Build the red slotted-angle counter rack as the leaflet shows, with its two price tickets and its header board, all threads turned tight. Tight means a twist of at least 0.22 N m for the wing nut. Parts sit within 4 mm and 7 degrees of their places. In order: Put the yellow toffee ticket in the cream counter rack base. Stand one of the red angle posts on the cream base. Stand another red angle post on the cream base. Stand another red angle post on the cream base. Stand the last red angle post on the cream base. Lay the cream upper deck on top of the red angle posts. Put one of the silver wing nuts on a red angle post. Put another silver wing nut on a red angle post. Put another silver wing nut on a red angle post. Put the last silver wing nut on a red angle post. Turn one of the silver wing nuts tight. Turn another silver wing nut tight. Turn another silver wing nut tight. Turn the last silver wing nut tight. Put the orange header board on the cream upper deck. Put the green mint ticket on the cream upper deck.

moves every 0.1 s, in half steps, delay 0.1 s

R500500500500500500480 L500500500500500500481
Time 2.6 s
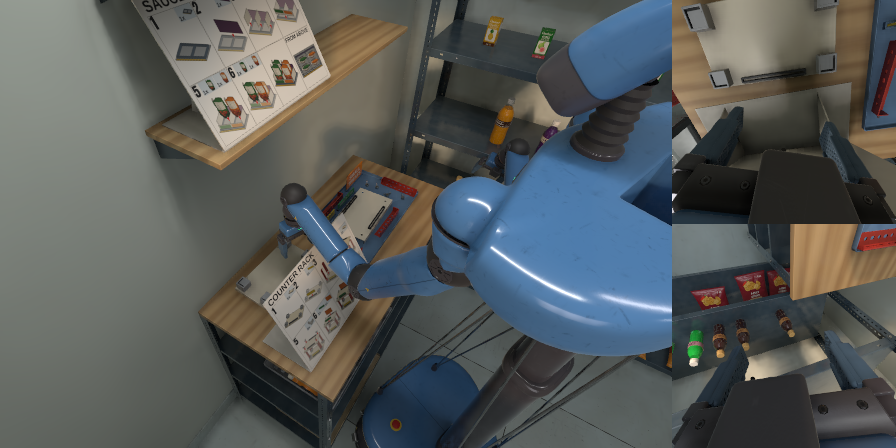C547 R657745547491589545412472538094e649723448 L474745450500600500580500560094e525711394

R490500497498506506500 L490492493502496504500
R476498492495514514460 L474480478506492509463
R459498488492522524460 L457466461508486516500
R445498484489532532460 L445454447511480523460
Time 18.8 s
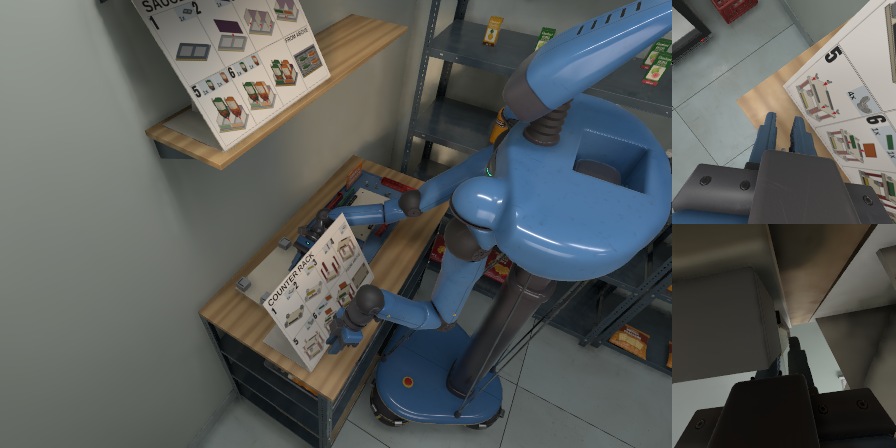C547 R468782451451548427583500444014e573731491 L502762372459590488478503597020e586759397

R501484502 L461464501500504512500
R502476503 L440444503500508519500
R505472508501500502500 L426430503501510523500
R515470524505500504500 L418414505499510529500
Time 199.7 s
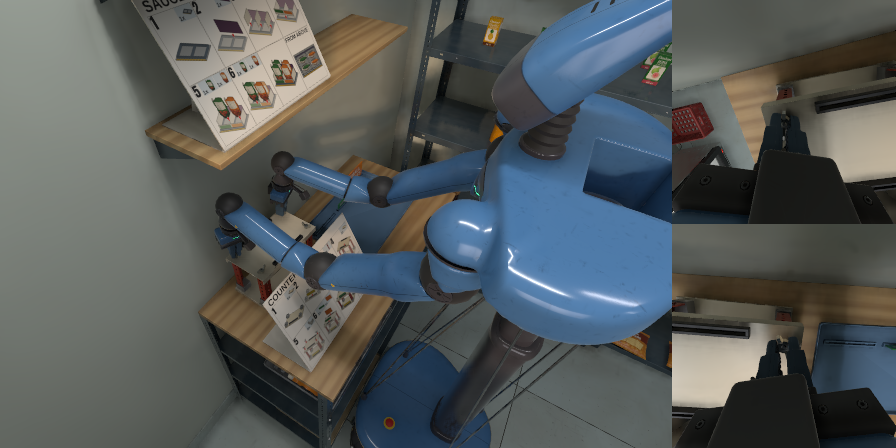C547 R457744490489599507530496595012e540695465 L424744442489599507583505555009e496700394

R502498499497532502500 L502498499495540503503
R502496499493566507500 L502496499490578507500
R500496500491586508500 L502498499488598508500
R500498500488594508500 L502498499487608509500
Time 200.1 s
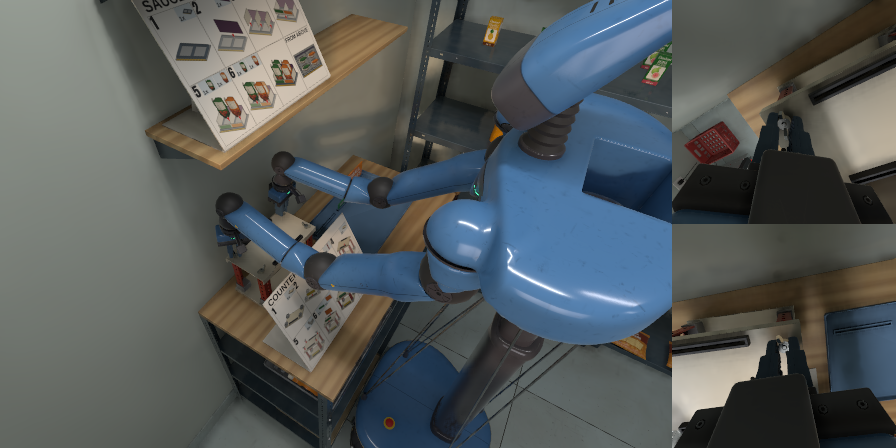C547 R457743490488599508573503569012e540696465 L424744442488599507599512501017e496700394

R502498499488598508500 L501498497487614509500
R502500499490594507497 L499498498487610509493
R500498500500500500500 L500500500500500500500
R500498500503460498494 L500500500
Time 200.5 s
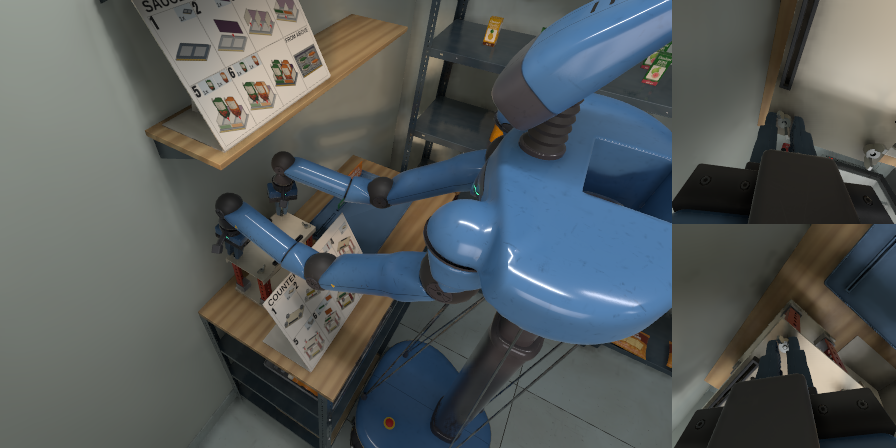C547 R457743490488599508592508539012e540695465 L424744442489599508593513465015e496700394

R500500500502484499494
R500502500500500500494
R500500500500500500508
hold
R500502500498516501500 L500500500498518501500
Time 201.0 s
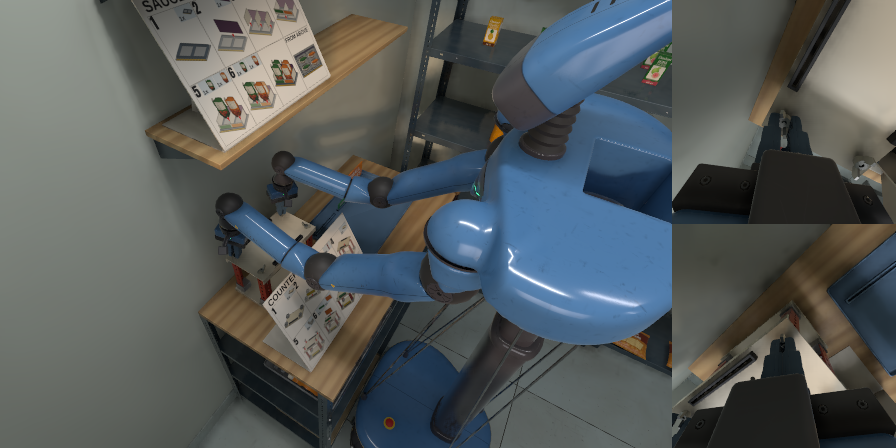C547 R457743490488599507589507546004e540695465 L424744442489599508595513471013e496700394

R500502500495542503500 L500500500496540505496
R500502500493556504500 L500500500494552506497
R500500500493556504500 L500500500493552504500
R500498500500494500500 L500500500500496500500
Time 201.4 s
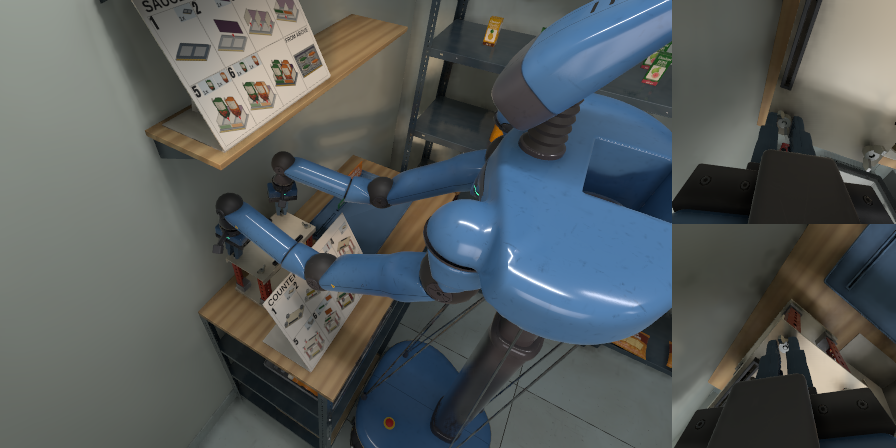C547 R457744490488599508598511516012e540695465 L424743442488599508584514447017e496700394

hold
R500500500 L500500500
hold
hold
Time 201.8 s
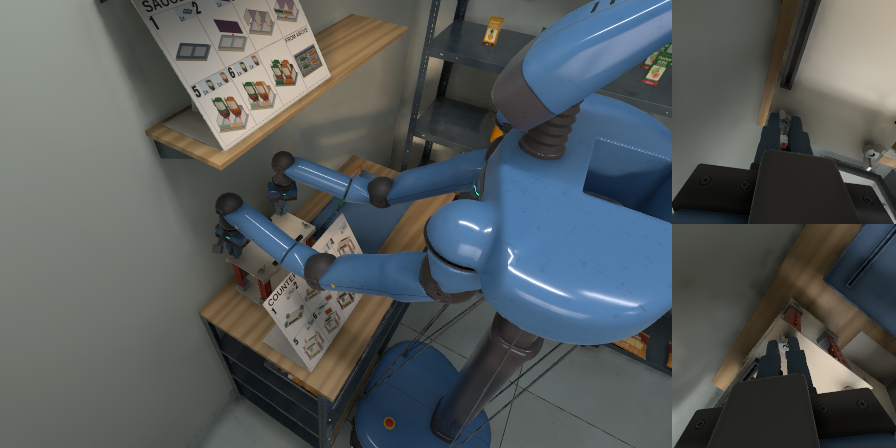C547 R457744490488599507597510524012e540696465 L424743442489599508588514454014e496701394

R500498500497538502500
R500498500492576505500
R500498500490594507500
R500498500488604508500
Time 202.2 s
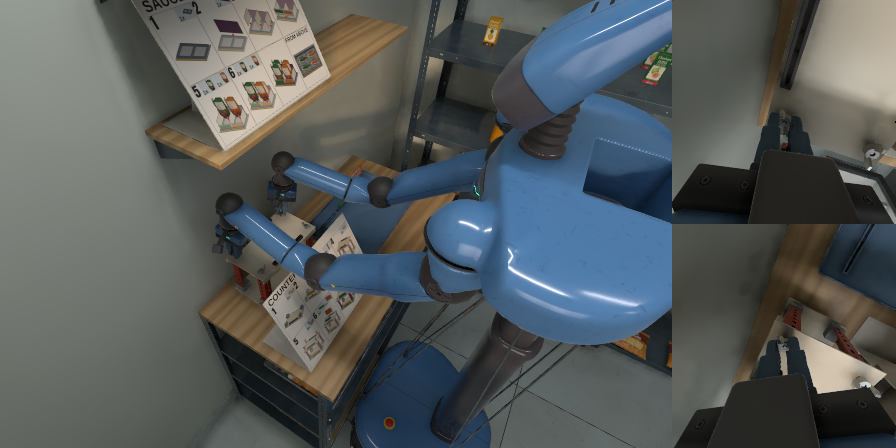C547 R457743490488599508598513487012e540695465 L424743442488599508588514454014e496701394

R500498500487608509500
R500498500487606509500
R500500500488604508500
R500500500489598509500
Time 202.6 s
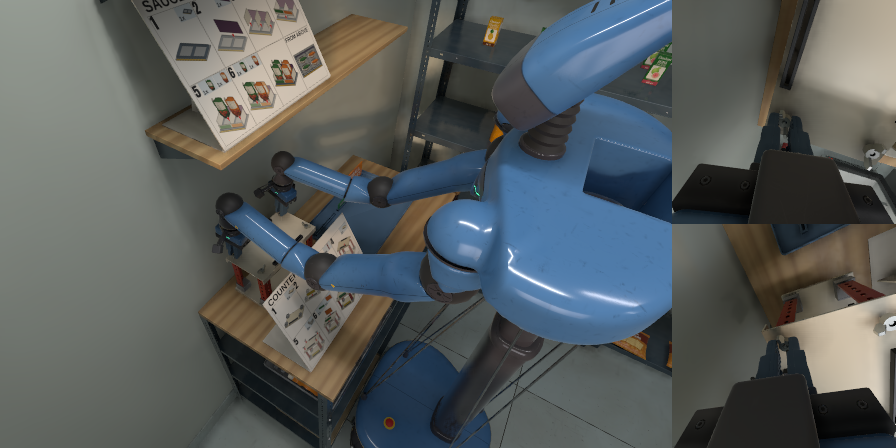C547 R457743490489599507549512414012e540695465 L424743442488599508588514454014e496701394

R500500500491588508500
R500500500492572505500
R500500500495542503500
R500500500498514501500
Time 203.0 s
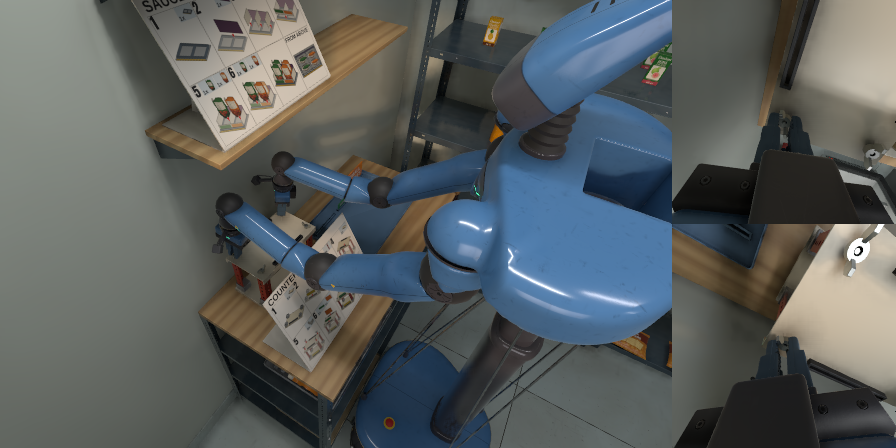C547 R457743490488599508501508400012e540695465 L424743442488599508588514454014e496701394

hold
hold
R500488500505460497511
R500480500510420493500
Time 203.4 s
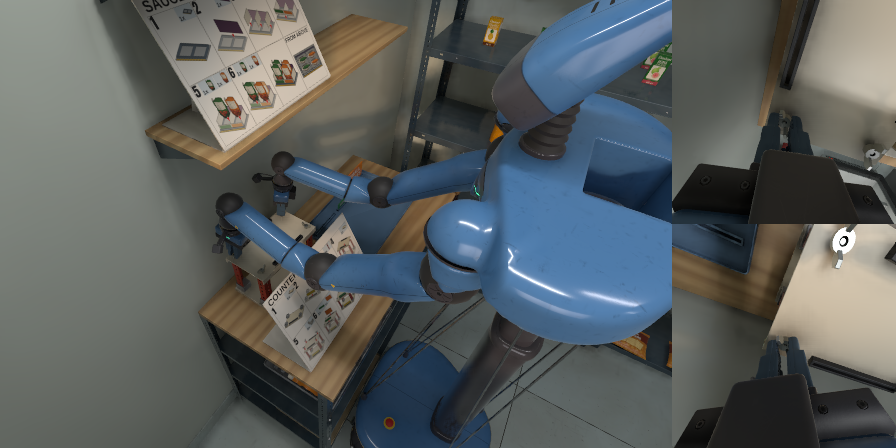C547 R457743490488599508510509401012e540695465 L424743442488599508588514454014e496701394

R500482500512400492500
R500488500512392492500
R500494500513386491500
R500498500513386491500
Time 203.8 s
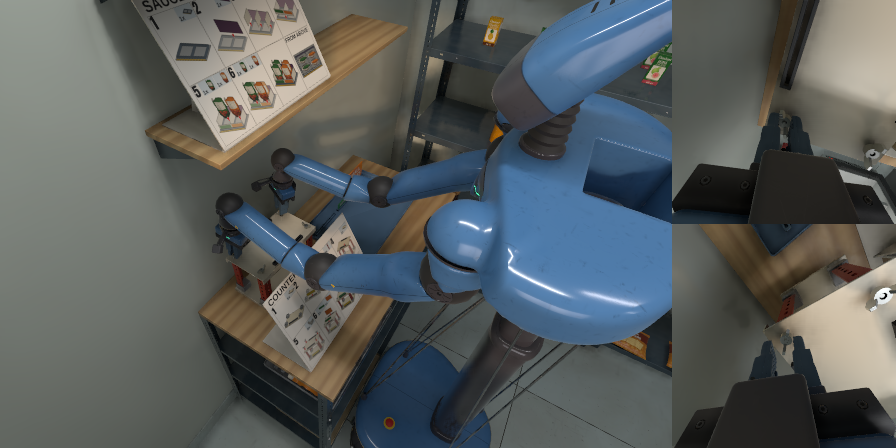C547 R457740490488599508572514432023e540695465 L424743442488599508587514454014e496701394

R500500500513386491500
R500500500513386491500
R500500500515386490500
R500500500515386490500
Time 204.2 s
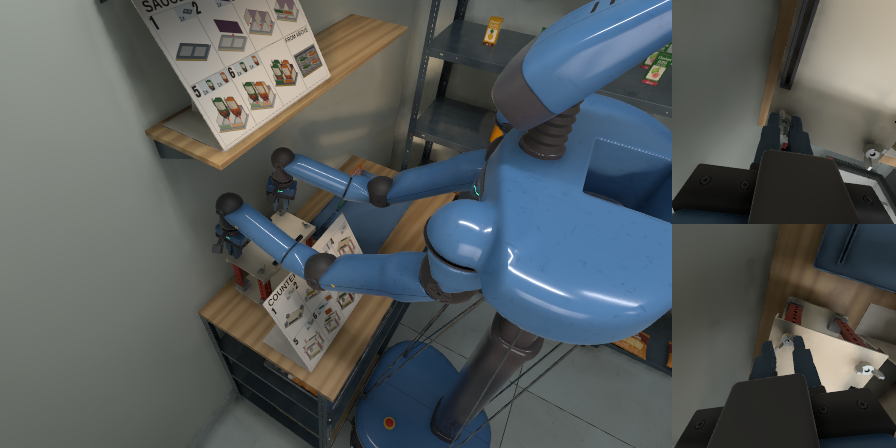C547 R457740490488599508599511512023e540695465 L424743442488599508587514454014e496701394

R500498500513386491500
R502498499512386490500
R502500499512386490500
R500500500513386491500
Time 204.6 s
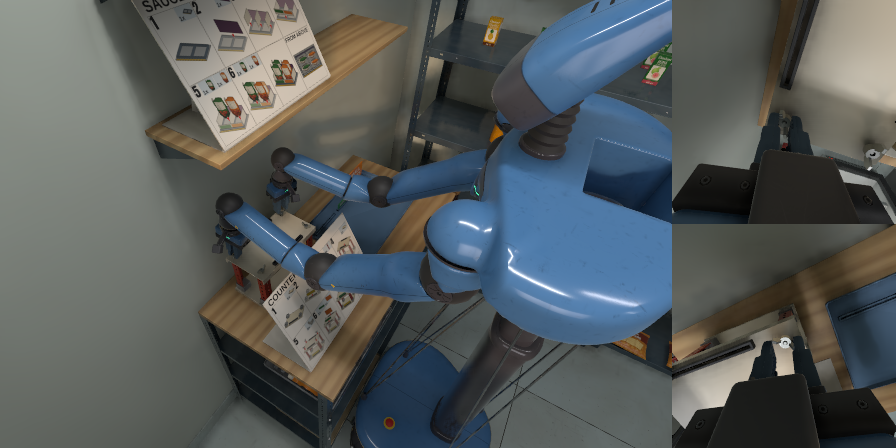C547 R457740490488599508555500584023e540694465 L424743442488599508587514454014e496701394

R500500500513386491500
R500502500513394491500
R500512500508434495500
R500524500502482499489
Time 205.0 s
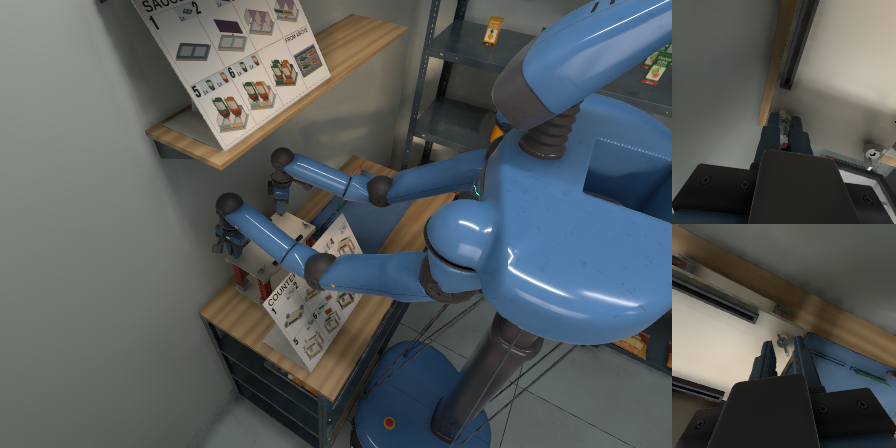C547 R457740490488599508478490597023e540695465 L424743442488599508587514454014e496701394

R500518500497528502500
R500506500493562504500
R499498498493572507500
R502498499492570505500
